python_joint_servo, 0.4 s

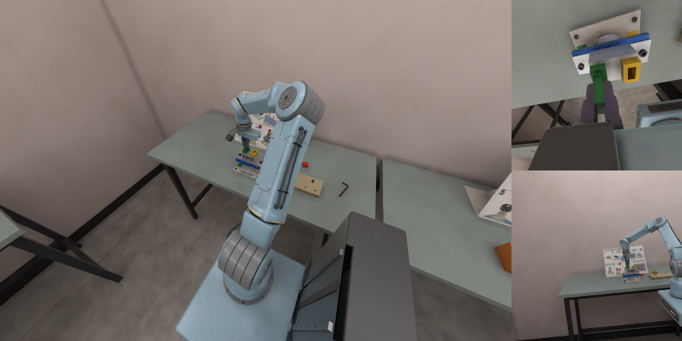R joints -84 -46 -122 96 -64 75 45, 321 -461 163, 0 0 -100, -100 3 0, 9. Torso joints 555. Camera -25 114 683, 31 -61 -73, -89 -45 0
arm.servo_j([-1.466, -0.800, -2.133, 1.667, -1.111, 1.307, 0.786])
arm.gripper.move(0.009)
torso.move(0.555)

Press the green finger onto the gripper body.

arm.servo_j([-1.472, -0.816, -2.142, 1.673, -1.119, 1.292, 0.799])
arm.gripper.move(0.000)
